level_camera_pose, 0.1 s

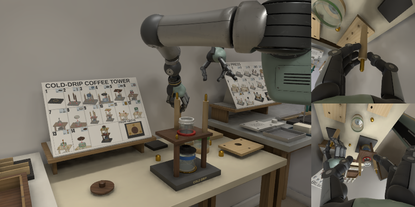R 266 103 1115, -21 93 -31, 81 -1 -58, 50, tips 0 -35 145, 23 101 131, 0 33 147, -23 103 129. L 116 252 1162, 18 87 47, -93 0 36, 18, tips 0 18 144, 23 -13 145, 0 -18 147, -23 -14 146. Base. Camera 466, 0 20 98, 100 1 0
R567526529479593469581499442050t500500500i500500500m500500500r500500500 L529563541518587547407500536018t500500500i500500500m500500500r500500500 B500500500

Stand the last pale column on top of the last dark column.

R566526529479593469581499442050i500502498m500501500 L518559532521587546409500541003t500496499m500507498r500501500
